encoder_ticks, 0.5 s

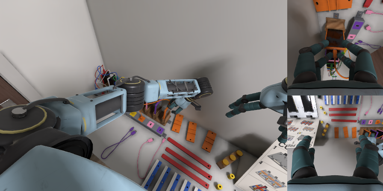R joints 94 36 -80 102 -84 101 157, 453 -111 427, 0 0 -100, 0 100 0, 112, tips 19 -66 131, 19 66 131, -19 66 131, -19 -66 131. L joints 61 6 -76 48 44 -97 48, 547 155 166, -4 43 -90, -99 -11 -1, 29, tips 19 23 131, 19 -23 131, -19 -12 130, -19 12 130. Torso joints 878. Base. Camera 117 42 773, 52 36 -78, 57 -82 0
3117,2455,1133,3211,1088,3197,3837,112,19,-66,131,19,66,131,-19,66,131,-19,-66,131,2746,2115,1180,2590,2554,945,2596,29,19,23,131,19,-23,131,-19,-12,130,-19,12,130,878,0,0,2048

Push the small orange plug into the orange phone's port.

3118,2454,1133,3209,1088,3197,3836,112,19,-66,131,19,66,131,-19,66,131,-19,-66,131,2744,2117,1180,2593,2554,947,2597,29,19,23,131,19,-23,131,-19,-1,125,-19,0,125,878,0,0,2048
